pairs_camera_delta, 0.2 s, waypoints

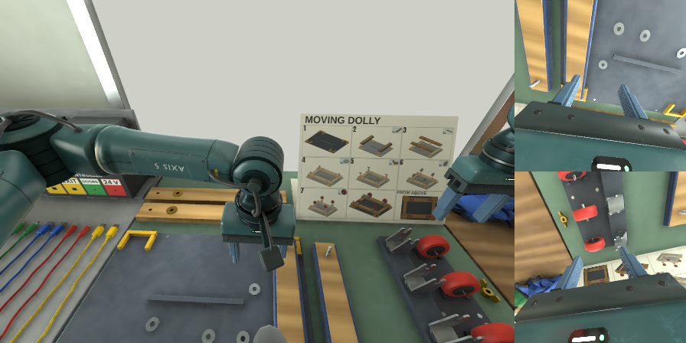R 398 83 417, 0 80 60, -100 -4 5, 67. L 1 160 400, -1 80 60, -100 -4 4, 70. Base. Camera 481, 0 -80 -60

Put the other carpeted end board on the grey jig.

R: position x=+0 y=+0 z=+0 | L: position x=+60 y=+23 z=-5 rotation rx=+0.1 ry=+0.7 rz=+0.0 | base forward=+0 left=+0 turn_left=+0.0
